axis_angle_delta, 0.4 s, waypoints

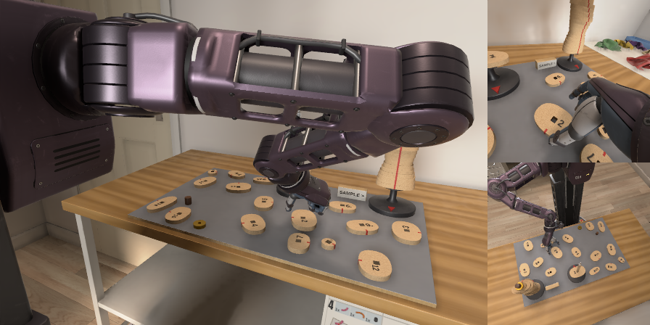R 411 -314 56, 42 22 -88, 47 -88 0, 48, tips 13 -2 104, 13 81 105, 5 37 62, -9 34 55, -18 33 49. Base. Camera -207 -421 360, 87 37 -31, 39 -92 -1

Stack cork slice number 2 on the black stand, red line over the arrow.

position: 1.1 0.8 -3.5; rotation: 0.04 0.04 -1.00 0.7; gripper: 3.7; thumb: 0.0 0.8 0.0; index: 0.0 -0.9 0.0; middle: 0.0 0.0 0.0; ring: 0.0 0.0 0.0; little: 0.0 0.0 0.0
base: 0.0 0.0 0.0
